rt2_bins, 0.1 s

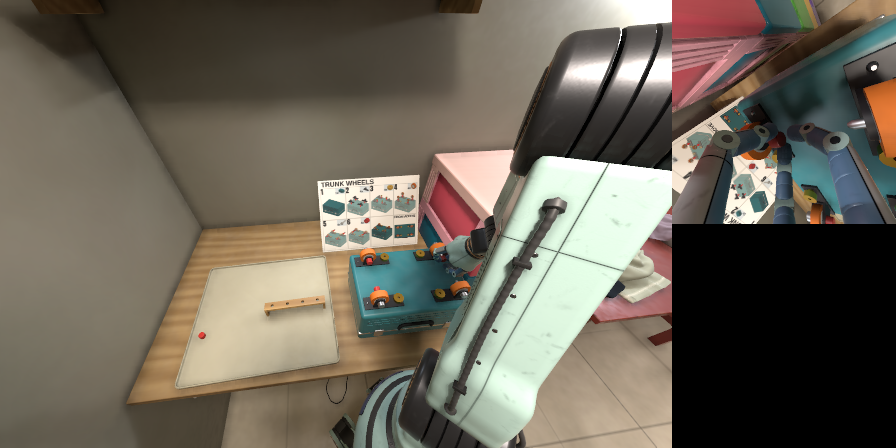R 169 -362 196, 36 -21 -91, 4 98 -21, 15, tips 0 -17 147, 11 6 145, -14 9 147. Base. Camera 38 160 757, 58 -44 -69, -60 -80 0

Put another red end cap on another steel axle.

0 129 127 127 128 128 128 234 128 128 128 129 129 129 128 128 128 128 128 128
